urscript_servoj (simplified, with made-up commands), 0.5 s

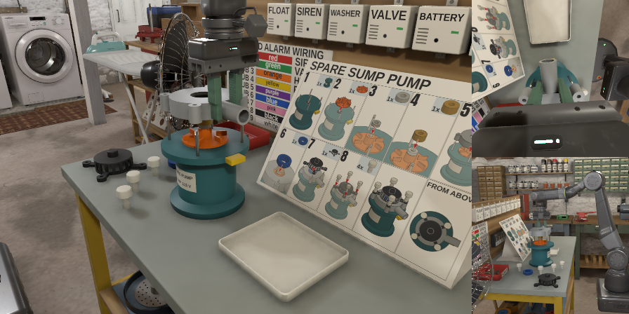R joints 16 26 68 0 86 75, 525 -198 210, 0 -1 -100, -100 0 0, 29. Torso joints 382. Base. Camera 156 -691 396, 57 72 -41, 78 -62 -1
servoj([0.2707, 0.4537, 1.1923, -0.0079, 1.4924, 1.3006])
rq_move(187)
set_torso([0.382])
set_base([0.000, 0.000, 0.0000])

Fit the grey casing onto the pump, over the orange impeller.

servoj([0.2761, 0.4560, 1.1952, 0.0010, 1.4890, 1.2945])
rq_move(255)
set_base([0.000, 0.000, -0.0002])
